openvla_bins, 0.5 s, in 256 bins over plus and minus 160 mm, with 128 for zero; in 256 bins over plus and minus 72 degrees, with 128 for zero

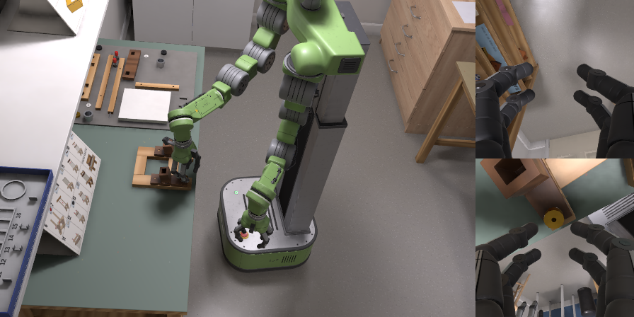R -185 52 1907, 2 70 71, 50 -62 60, 37, tips 19 -27 146, 18 26 146, -18 26 146, -18 -26 147. L 49 276 1808, -9 65 76, 94 31 -15, 50, tips 18 33 146, 18 -33 147, -18 -33 147, -18 33 147. Base. Camera 1579, 10 -65 -76

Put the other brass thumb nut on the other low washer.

122 104 118 128 131 131 74 128 128 128 128 128 128 128 128 128 128 128 128 128 128 128 128 128 128 102 128 128 128 128 128 128 128 128 128 128 128 128 128 128 128
